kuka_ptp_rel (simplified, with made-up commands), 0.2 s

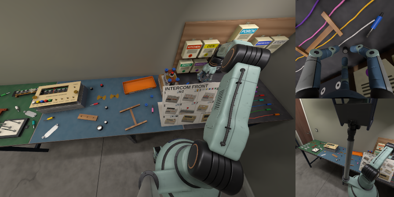R joints 29 58 61 3 58 -55, 565 -316 63, -2 1 -100, 91 41 -1, 32, tips 0 -24 146, 21 12 146, -21 12 147. Torso joints 318. Base. Head -5 60. Camera 35 204 713, 50 -4 -87, -9 -100 0

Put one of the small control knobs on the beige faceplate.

PTP_REL {A1 -0.01, A2 0.16, A3 0.43, A4 -0.12, A5 -0.92, A6 -0.06}
